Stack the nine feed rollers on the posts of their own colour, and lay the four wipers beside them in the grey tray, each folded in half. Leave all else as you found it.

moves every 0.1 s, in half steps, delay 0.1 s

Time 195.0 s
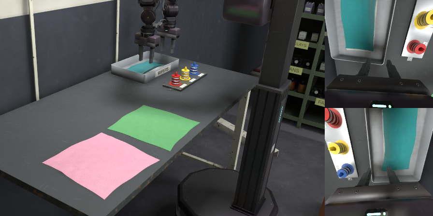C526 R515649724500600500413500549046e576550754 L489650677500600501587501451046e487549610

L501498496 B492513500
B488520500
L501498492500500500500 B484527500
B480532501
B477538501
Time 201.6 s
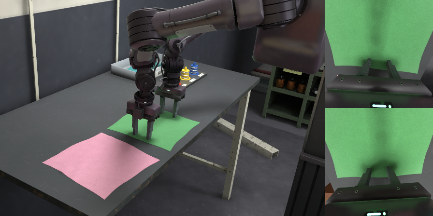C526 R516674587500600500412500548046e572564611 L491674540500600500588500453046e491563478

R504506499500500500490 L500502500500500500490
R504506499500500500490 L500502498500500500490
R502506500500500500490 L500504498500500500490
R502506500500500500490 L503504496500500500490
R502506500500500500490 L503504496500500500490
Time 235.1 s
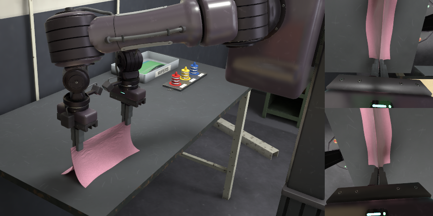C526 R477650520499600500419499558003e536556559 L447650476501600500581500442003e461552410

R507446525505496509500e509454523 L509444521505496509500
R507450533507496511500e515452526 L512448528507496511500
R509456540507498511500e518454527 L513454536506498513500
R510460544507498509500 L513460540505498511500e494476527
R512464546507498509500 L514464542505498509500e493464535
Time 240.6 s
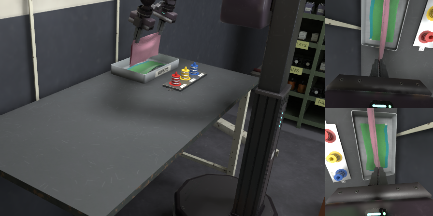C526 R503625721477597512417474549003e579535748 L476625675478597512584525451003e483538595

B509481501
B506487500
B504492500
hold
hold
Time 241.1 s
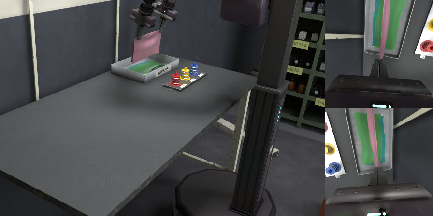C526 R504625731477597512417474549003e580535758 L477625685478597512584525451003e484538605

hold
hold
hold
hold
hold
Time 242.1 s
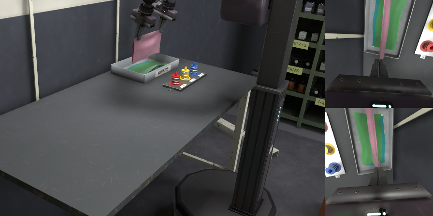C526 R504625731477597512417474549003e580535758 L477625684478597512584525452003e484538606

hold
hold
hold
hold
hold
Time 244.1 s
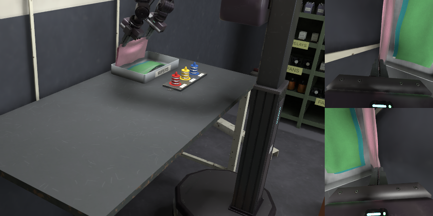C526 R487640748457586526427450546003e578544757 L459640703457586526573550454003e487547616

R522528487505500507500 L520526487505500507500
R525524483503500506500 L525526483503500506500
R527522482503500505500 L527522482503500506500
R529520482503500505500 L529520482505500507500
R529520482505500507500e504508501 L529522480505500507500
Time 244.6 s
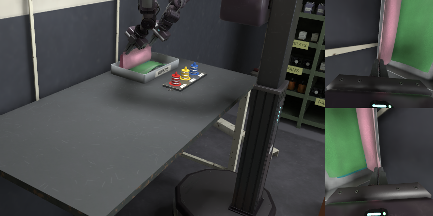C526 R492648745452582530430443544003e581548758 L464648700452582530569557456003e487551614

R529522482505500507500 L529524482503500506500
R529522482503500506500 L527522482503500506500
R529522484503500506500 L527522482503500506500
R529522484503500506500 L527520484505500507500
R527520484505500507500 L527520484505500507500e501506504
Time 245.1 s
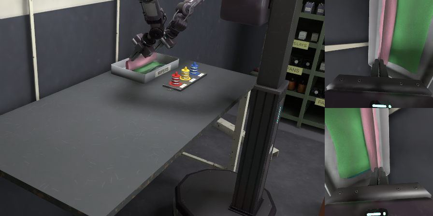C526 R500654740447578533434438542003e584551759 L471654695447578533566562458003e487555611

R525520483505500507500 L525520483503500505500
R524518485503500505500 L522518485503500505500
R522516485503500505500e510522499 L522518485503500505500
R520516487503500505500e510522499 L520516485503500506500
R520514489503500505500e504514499 L520514487
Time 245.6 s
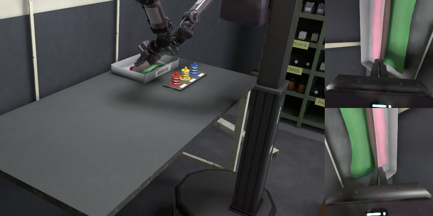C526 R506660736443574535437433540003e586555759 L478660691443574535563567460003e488558612

R516512488501500504500e501514496 L518512488501500504500
R511508491502500502500e502510498 L509506491
hold
hold
L500500498
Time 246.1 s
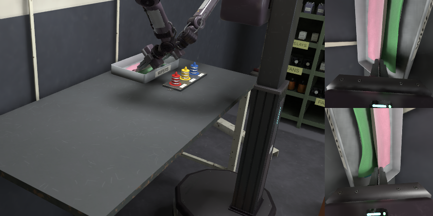C526 R509663734441572536439431538003e587558759 L481663689441572536561569461003e489559613

hold
hold
R500498498
L501500496
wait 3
R502498498500500500521 L500498498500500500521
hold
hold
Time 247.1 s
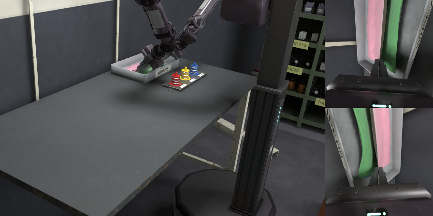C526 R509663734441572536439431539003e586558759 L481663689441572536561569461003e489559613

hold
hold
hold
hold
hold
R509490493500500502500e514506504 L511490493
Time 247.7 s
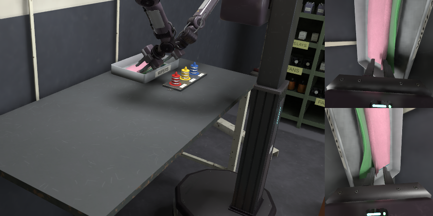C526 R509663734441572536439431539024e587558759 L481663689441572536561569461024e488559613

R516480488e527506510 L518480488
R522474485498500500500 L520472485500498498500
R524470485497500495500 L522468485499498496500
R522464485495500491500 L522464485495500491500
R522460489492500487500 L520460485492500487500
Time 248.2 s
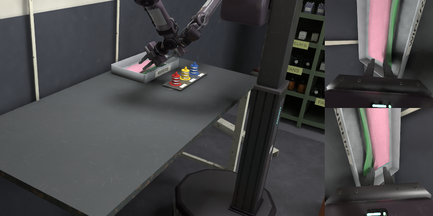C526 R514658732442573535438432540024e593558761 L485658686442573536562568461024e487558608

R523454495490500482500 L513454480488500482500e494492469
R526448504487500478540 L508450473487500480540e492482471
R531446510485500476540 L503446466487500478540e492474471
R534448515487500476540 L500448458485498476540
R538448519487500476540 L493448449485498476540
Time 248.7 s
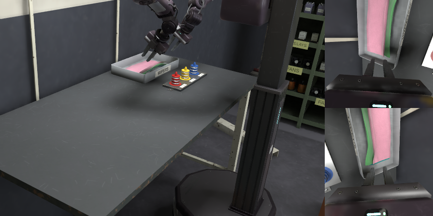C526 R520645732455585526428448546024e602554764 L488645680456585528572552454031e485555599

R539448526485500476540 L488448438485500476540
R542450532485500474540 L482450427485498476540
R542456532487498476540 L480456427487498478540
R526472520492500485540 L488472454492500487540
R509490505497500495540 L498490486497500495535
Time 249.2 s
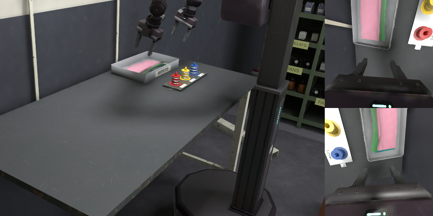C526 R531632739475596515418471550069e609546767 L484632663476596515582528450075e485546584

R502500500500500500527
R502502500500500500500 L500500500
hold
hold
hold
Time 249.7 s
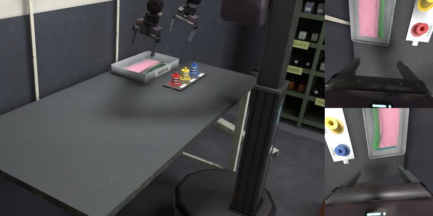C526 R532631741477596513418474551110e610546767 L484631662478597513582526450110e485545582

hold
hold
R483502490500500498460e468498498
R465504479502500498460e441500492
R455508474502500500460
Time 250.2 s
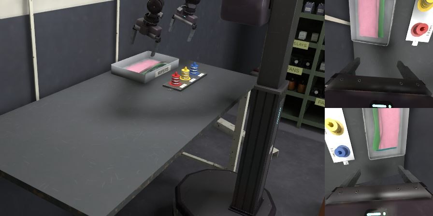C526 R529631739478597513418474550110e608545767 L484630662478597513582526450110e485545582

R454512471
R454514469500500500460
R452516469500500500460
R450522469500500500460
R446528466500500500460
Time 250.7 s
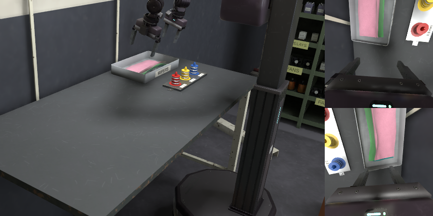C526 R516636731478597514418474550055e591548763 L484631661478597513582526450110e485545582

R442532464500500500460
R439536463500500500467
R438540465e435516457
R442544466e440518453
R448546468
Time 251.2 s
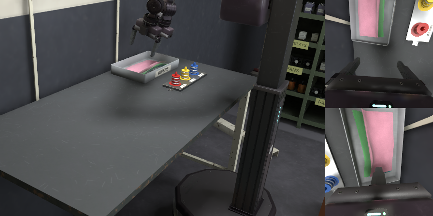C526 R499646722479597514417475550000e574554753 L484631661478597513582526450110e485545582

R457550474
R474554482
R491556489500500502500
R503548494
R509536495
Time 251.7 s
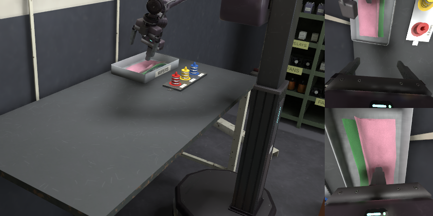C526 R490661717479597514417475550000e564562742 L483631661478597514582526450110e485545582

R516520490
R522508487
R524502487
R522502489
R519502491
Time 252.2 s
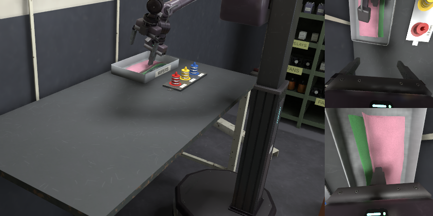C526 R495665714478597514418474550000e566565742 L484631661478597514582526450110e485545582

R519504491
R519506491
R515506492
R513508494
R511510495
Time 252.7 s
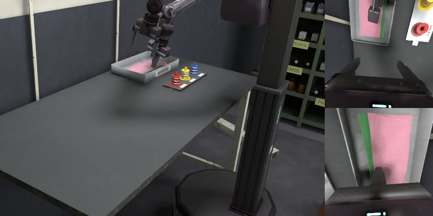C526 R499667711478597514418474550000e567566743 L484631661478597514582526450110e485545582

hold
hold
hold
hold
R502488500
R504476501
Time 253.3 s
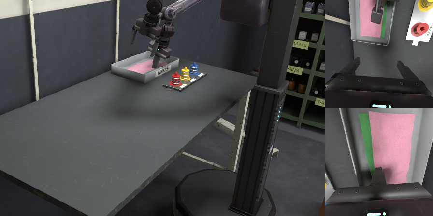C526 R500668711478597514417474550000e568567743 L484631661478597514582526450110e485545582

R506466501500500502500e499480510
R508460499
R510450501
R513444506500500500540
R520440513500500500540
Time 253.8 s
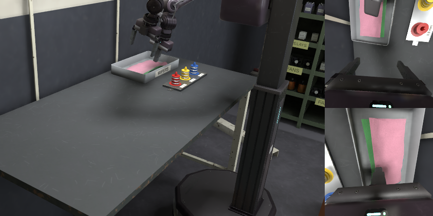C526 R501657711477596514418474550000e569562746 L484631661478597514582526450110e485545582

R528438518500500500540
R535442525500500500540
R538448532500500500540
R539454536500500500540
R541458536500500498540
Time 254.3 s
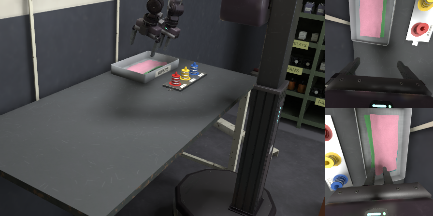C526 R509642718477596514418473550029e577555755 L484631661478597514582526450110e485545582

R543466538500500498540
R543470540500500500540e551476527
R545474543500500500540e551474523
R545480541500500500531e556482522
R545484541
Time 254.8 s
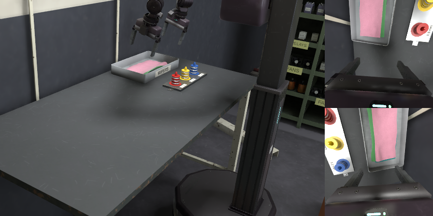C526 R521633729477596513418474550101e591548763 L484631661478597514582526450110e485545582

R543486542
R543490542
R539494538
R525496522
hold
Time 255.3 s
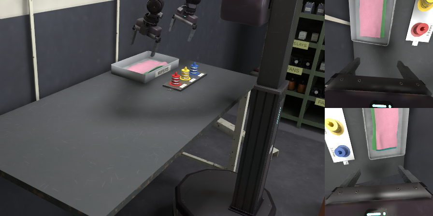C526 R532631740477596514418474550110e608545767 L484631662478597513582526450110e485545582

hold
L500500498
hold
hold
hold
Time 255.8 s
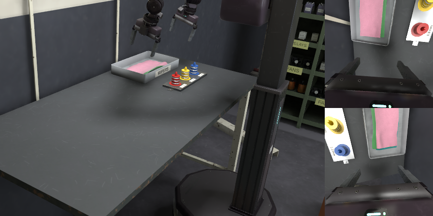C526 R532631740478597513418474550110e609545767 L484631662478597513582526450110e485545583

hold
hold
hold
hold
hold
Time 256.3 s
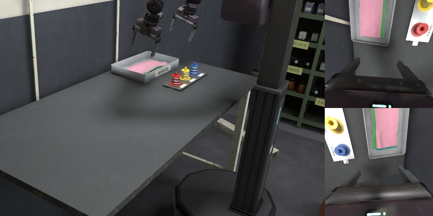C526 R532631740477596513418474550110e609545767 L484631662478597513582526450110e485545583

done
